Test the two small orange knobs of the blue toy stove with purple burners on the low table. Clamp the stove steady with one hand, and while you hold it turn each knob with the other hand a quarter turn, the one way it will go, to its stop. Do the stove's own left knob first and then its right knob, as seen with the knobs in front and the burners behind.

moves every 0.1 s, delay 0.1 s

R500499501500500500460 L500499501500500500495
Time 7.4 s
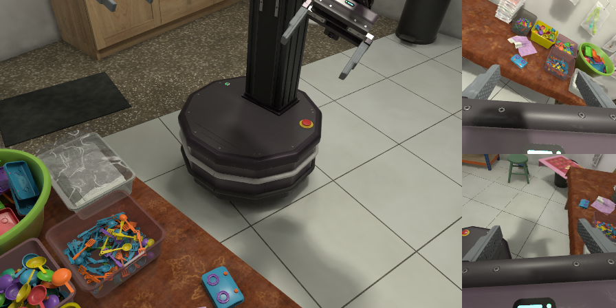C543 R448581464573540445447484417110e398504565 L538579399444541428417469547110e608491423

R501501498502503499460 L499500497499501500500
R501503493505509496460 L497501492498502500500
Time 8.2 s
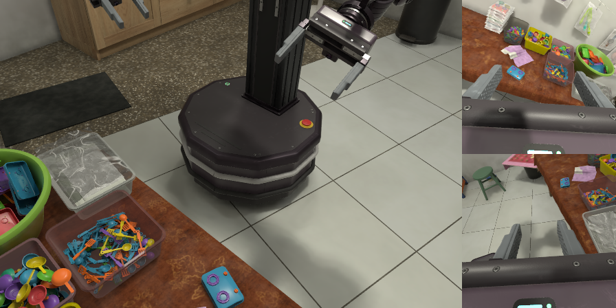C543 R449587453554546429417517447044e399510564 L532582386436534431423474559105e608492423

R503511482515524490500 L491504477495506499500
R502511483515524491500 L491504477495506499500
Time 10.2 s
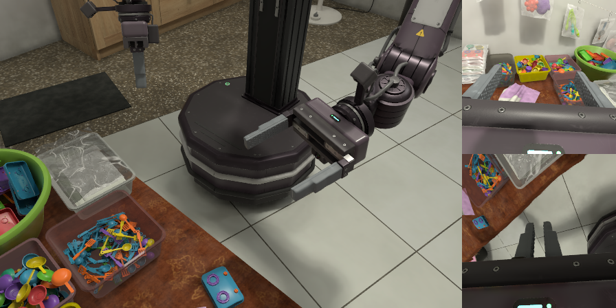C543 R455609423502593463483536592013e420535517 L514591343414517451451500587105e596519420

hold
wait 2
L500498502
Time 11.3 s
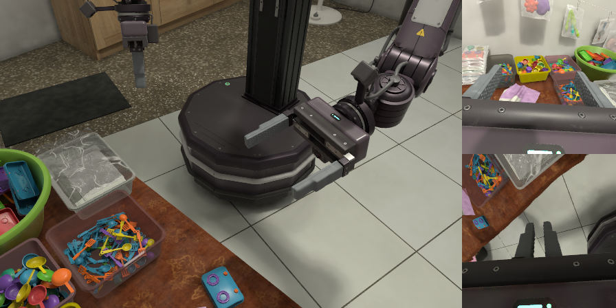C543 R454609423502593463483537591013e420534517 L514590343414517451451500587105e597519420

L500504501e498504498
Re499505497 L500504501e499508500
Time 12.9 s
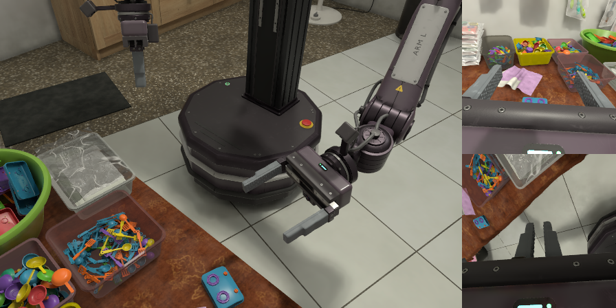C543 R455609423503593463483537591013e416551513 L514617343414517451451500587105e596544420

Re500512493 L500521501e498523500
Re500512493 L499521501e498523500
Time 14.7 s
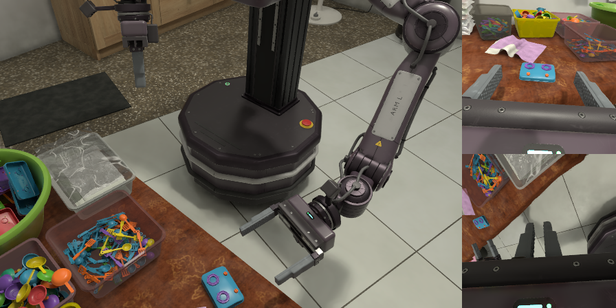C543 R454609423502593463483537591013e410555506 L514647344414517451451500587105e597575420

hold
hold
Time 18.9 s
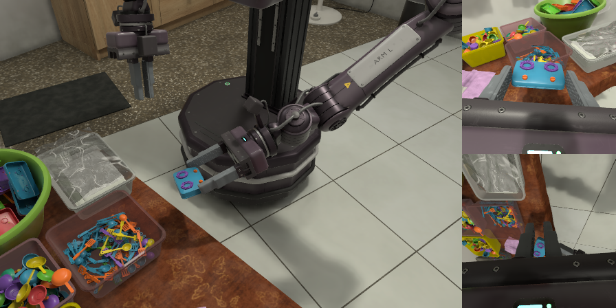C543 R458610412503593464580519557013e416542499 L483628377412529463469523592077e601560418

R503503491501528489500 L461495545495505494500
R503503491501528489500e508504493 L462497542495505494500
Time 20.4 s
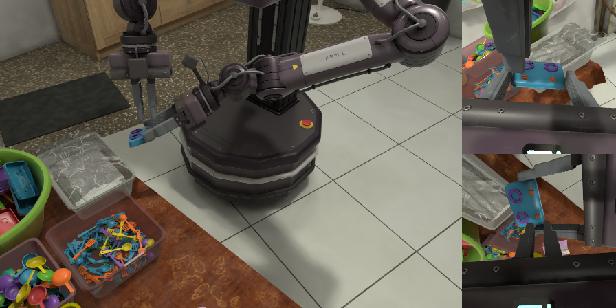C543 R460616403503593464600498504013e422547493 L457626405412536469483537592077e589575415

R499514498
R500513498499500501500
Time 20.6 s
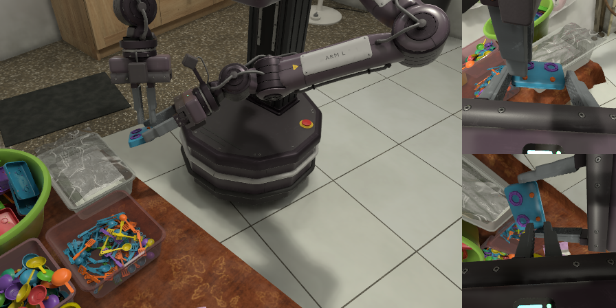C543 R460619403503593464600498503013e423548493 L457626405412536469483537592077e589575415

R500510498
R500506499
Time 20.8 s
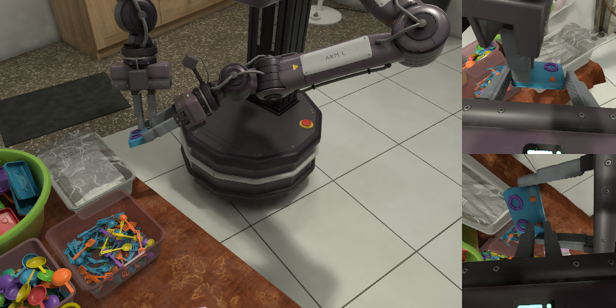C543 R459622402503593463600499503013e423550492 L457626405412536469483537592077e589575415

R500503500
R500501500
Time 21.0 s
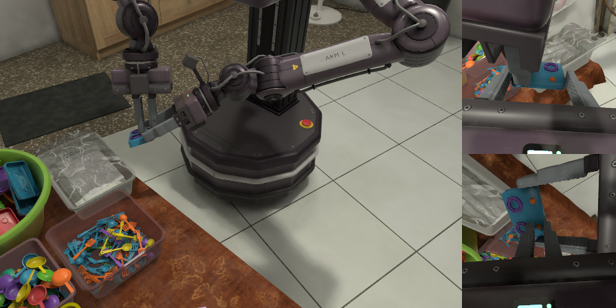C543 R459624402502593463600499503013e423551492 L457626405412536469483537592077e589575415

hold
hold
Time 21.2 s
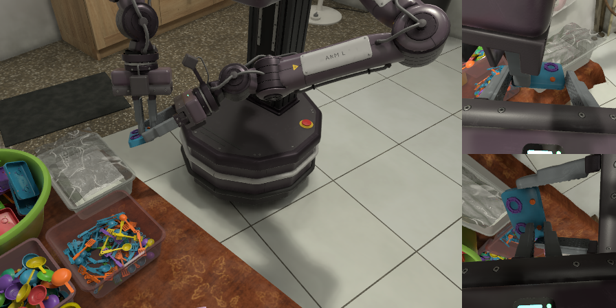C543 R459624401502593463600499504013e424551492 L457626405412536469483537591077e589575415

R500499501500500500494
hold
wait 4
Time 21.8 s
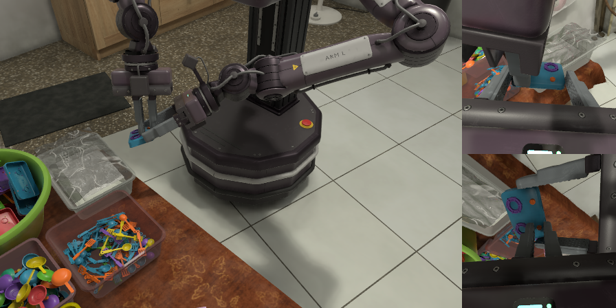C543 R459624401502593463600499504013e424551492 L457626405412536469483537592077e589575415

hold
hold
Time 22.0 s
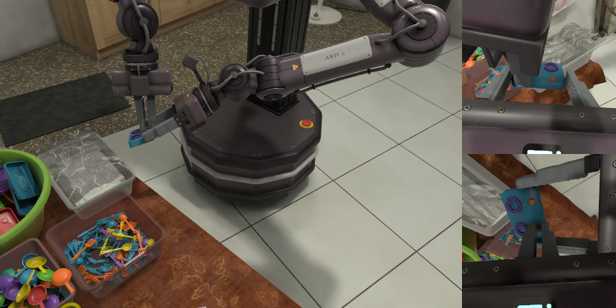C543 R460624401502593463600499504007e424551492 L457626405412536469483537592077e589575415

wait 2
R500500501499488504500
R500500501499474510500
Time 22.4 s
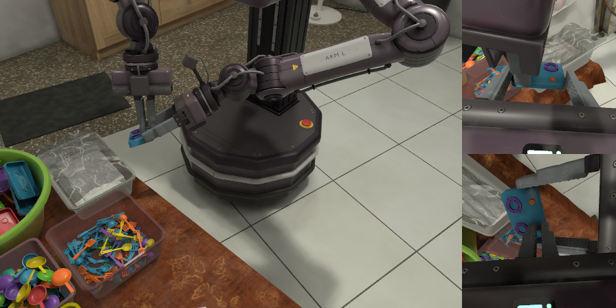C543 R459624401502593463600499504007e424551492 L457626405412536469483537592077e589575415

R500499501498463515500e502484498
R500499501498454518500
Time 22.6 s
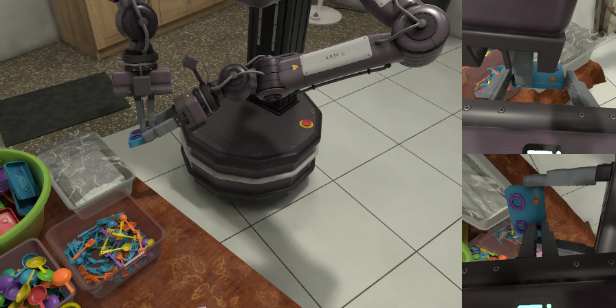C543 R459624401503593463597506523007e424550492 L457626405412536469483537592077e589575415

R500499501498450520500
R500499501498450521500
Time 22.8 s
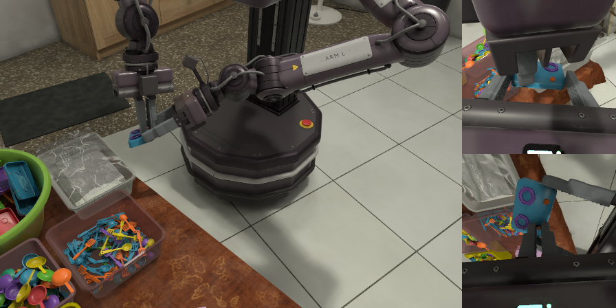C543 R460624401503593463582519554007e424545492 L457626405412536469483537592077e589576415

R500499501498450520500e507479497
R500500501498451519500
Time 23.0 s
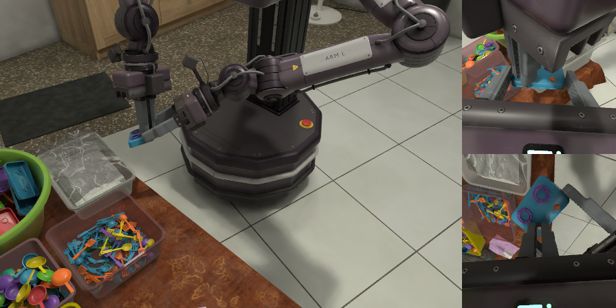C543 R459624401503593463552530580007e425541491 L457626405412536469483537592077e589576415

R500500501498459517500
R500499501498469513500
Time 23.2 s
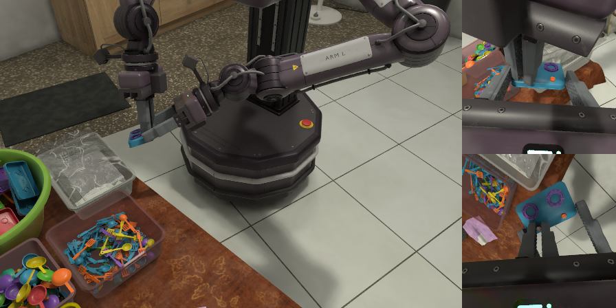C543 R460624401503593463514536592007e426536491 L457626405412536469483537592077e589575415

R500499501499483507500
hold
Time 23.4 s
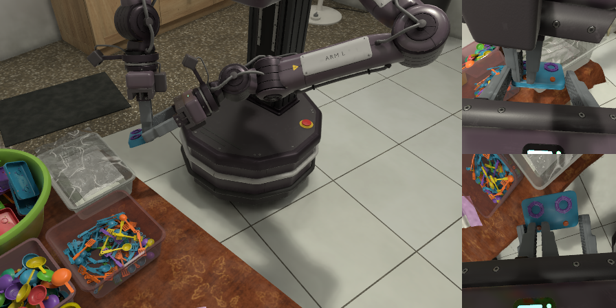C543 R460624401503593463488537592007e427534491 L457626405412536469483537592077e589575415

hold
R500500501500501500505
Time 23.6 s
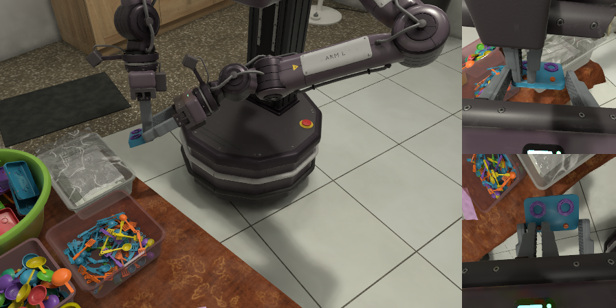C543 R460624401503593463483537591007e427533490 L457626405412536469483537592077e589575415

hold
hold
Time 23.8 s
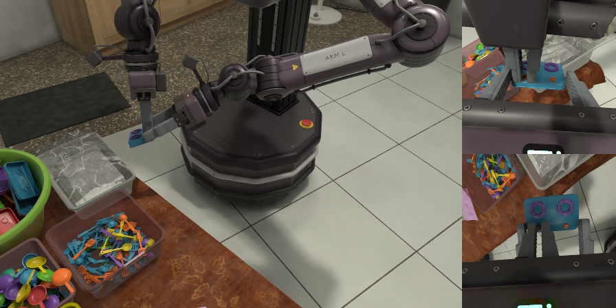C543 R460624402502593463483537591007e427533490 L457626405412536469483537592077e589575415

hold
hold
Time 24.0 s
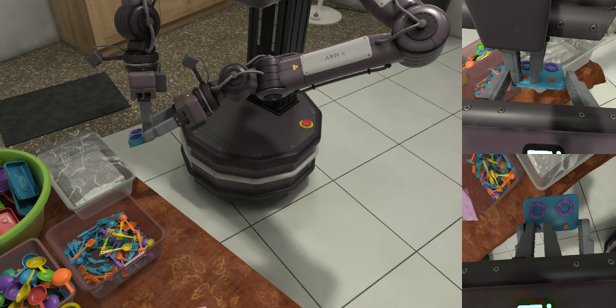C543 R460624402502593463483537591012e427533490 L457626405412536469483537592077e589575415

hold
R499495503
R499492506
R498494512
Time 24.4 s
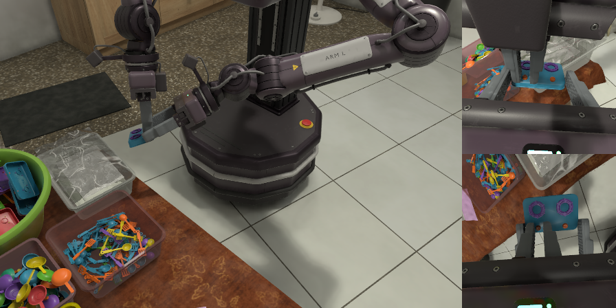C543 R459624402502593463483537592012e427533491 L457626405412536469483537592077e589575415

R497499517
R496504518
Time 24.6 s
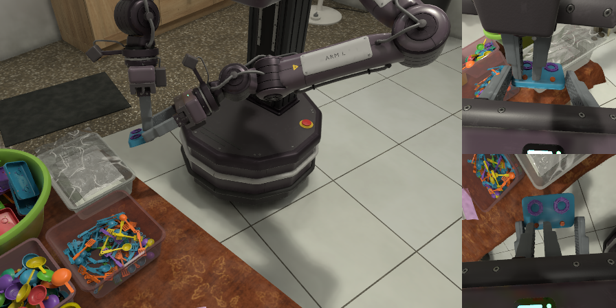C543 R459622404502593463483537591012e425532492 L457626405412536469483537592077e589575415

R496507516
R498509511
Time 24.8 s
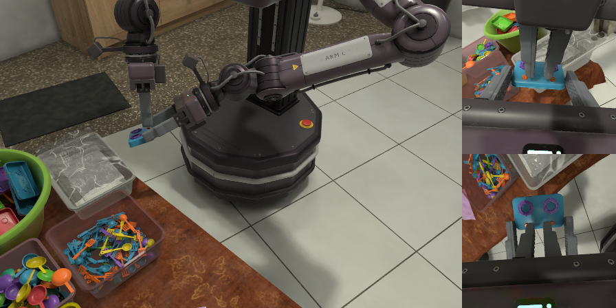C543 R458623408502593463483537591012e423532495 L457626405412536469483537592077e589575415

R499509505e499503500
R500507502e502501498
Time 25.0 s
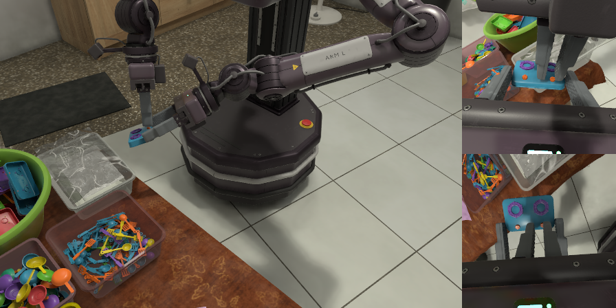C543 R458625410502593463483537591012e421533496 L457626405412536469483537592077e589575415

R500504500
R500502500
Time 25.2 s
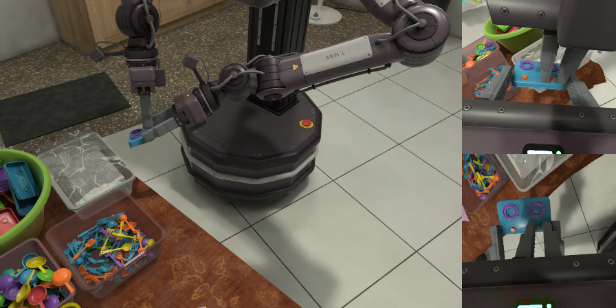C543 R458627411502593463483537591012e421533495 L457626405412536469483537592077e589575415

hold
hold
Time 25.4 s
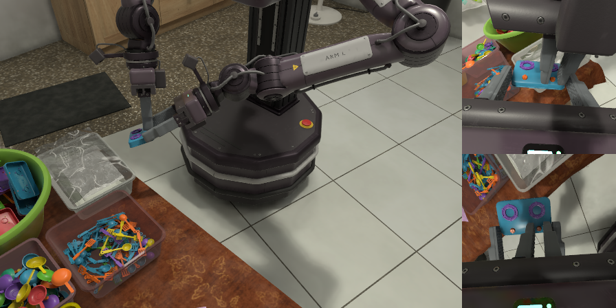C543 R458628410502593463483537591012e421533495 L457626405412536469483537592077e589575415

hold
R500499501500500500495
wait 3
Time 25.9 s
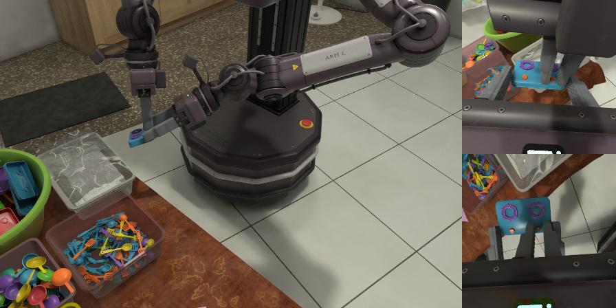C543 R458628410502593463483537592012e421533495 L457626405412536469483537592077e589575415

hold
hold
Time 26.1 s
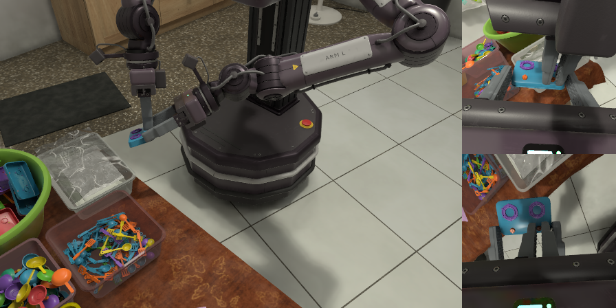C543 R458628410502593463483537592007e421533495 L457626405412536469483537592077e589575415

hold
R500499501500500500497
hold
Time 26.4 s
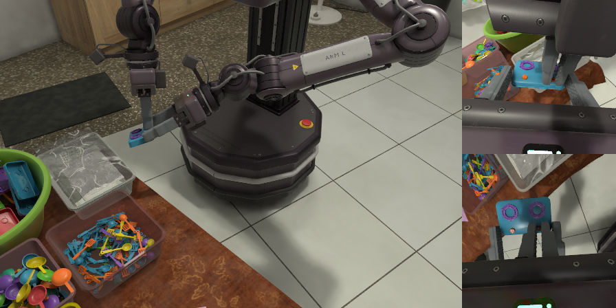C543 R458628410502593463483537592007e421533495 L457626405412536469483537592077e589575415

hold
R500499501499488504500
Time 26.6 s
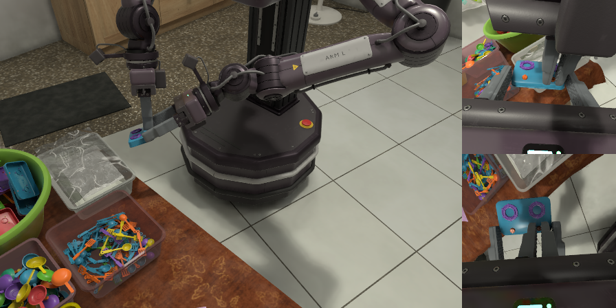C543 R458628410502593463483537592006e421533495 L457626405412536469483537592077e589575415

R500499501499474510500
R500499501498462515500
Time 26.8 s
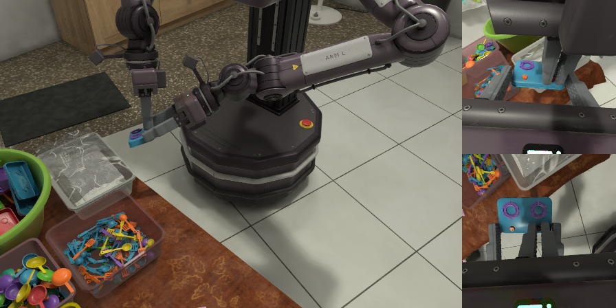C543 R458628410503593463470536588006e422532495 L457626405412536469483537591077e589575415

R500499501498454518500
R500499501498450520500e515479496
